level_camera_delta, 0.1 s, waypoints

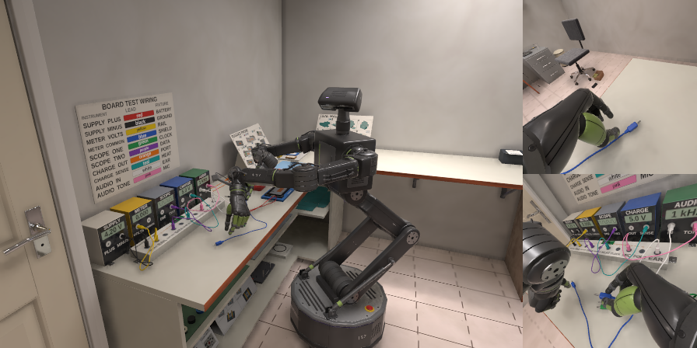R -87 558 1330, -5 58 -81, -97 18 19, 0, tips 15 37 124, 16 59 126, 7 45 63, -10 43 56, -22 42 51. L -140 606 1135, -35 92 -18, -46 0 89, 10, tips 15 -29 125, 15 -64 125, 7 -43 74, -10 -40 66, -21 -39 60. Base. Camera 665, -1 32 95, 100 2 0

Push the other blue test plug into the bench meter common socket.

R500500499500499500501t501510497i501489496m500500500r500500500l500500500 L480511494500485500501t499500500i500499500m500500500r500500500l500500500 B500500500
